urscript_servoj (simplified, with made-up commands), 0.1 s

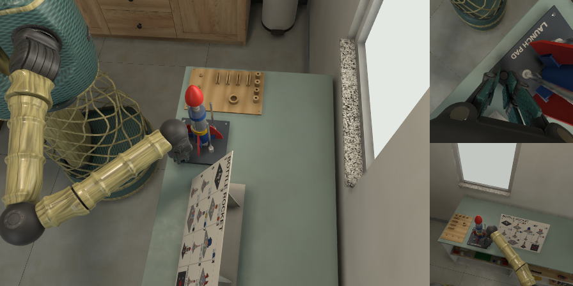R joints 126 97 48 127 -88 -85 -72, 475 -489 41, -3 16 -99, 98 21 0, 17. Torso joints 596. Base. Camera 577 -1101 1236, 2 47 -88, 99 -16 -6
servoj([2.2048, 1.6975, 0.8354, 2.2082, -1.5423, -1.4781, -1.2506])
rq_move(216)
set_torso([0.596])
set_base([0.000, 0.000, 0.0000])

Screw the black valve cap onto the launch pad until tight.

servoj([2.2058, 1.7076, 0.8391, 2.2133, -1.5475, -1.4762, -1.1923])
rq_move(227)
set_base([0.000, 0.000, -0.0001])
